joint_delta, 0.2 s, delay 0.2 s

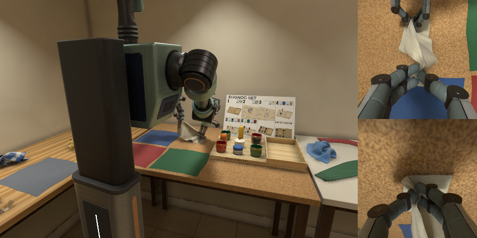R joints 48 -13 42 9 -81 -173, 660 -36 34, 10 32 -94, -99 1 -11, 0, tips 0 -8 147, 12 4 149, -12 5 147. L joints 42 -9 74 11 -108 9, 627 101 143, 9 -30 -95, -100 -1 -10, 0, tips 0 8 146, 12 -5 148, -12 -5 146. Torso joints 726. Base. Camera -524 -468 510, 86 43 -28, 44 -90 -2

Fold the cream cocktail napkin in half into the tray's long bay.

R496500511499492501500t500514494i500488495m500493497 L500500501500499500501t500491496i500509497m500506497 B500500500
